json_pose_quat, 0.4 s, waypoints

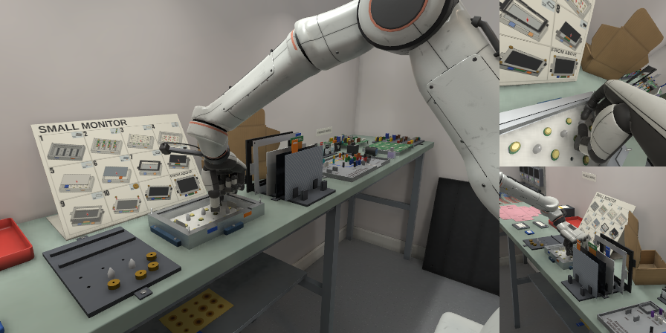R 740 -65 12, 2 -3 -100, 60 -80 4, 1, tips 22 50 154, 26 82 156, 9 64 90, -15 60 80, -31 59 73. Base. Camera 129 449 339, 66 -71 -25, -73 -68 -2
{"arm": {"position": [0.740, -0.065, 0.012], "rotation": [0.017, 0.948, 0.318, 0.007], "gripper": 0.001, "thumb": [0.022, 0.050, 0.154], "index": [0.026, 0.082, 0.156], "middle": [0.009, 0.064, 0.090], "ring": [-0.015, 0.060, 0.080], "little": [-0.031, 0.059, 0.073]}, "base": [0.000, 0.000, 0.000]}

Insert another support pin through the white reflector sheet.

{"arm": {"position": [0.724, -0.011, 0.043], "rotation": [0.017, 0.951, 0.308, 0.008], "gripper": 0.006, "thumb": [0.023, 0.047, 0.154], "index": [0.025, 0.086, 0.156], "middle": [0.009, 0.063, 0.099], "ring": [-0.014, 0.057, 0.087], "little": [-0.031, 0.057, 0.079]}}
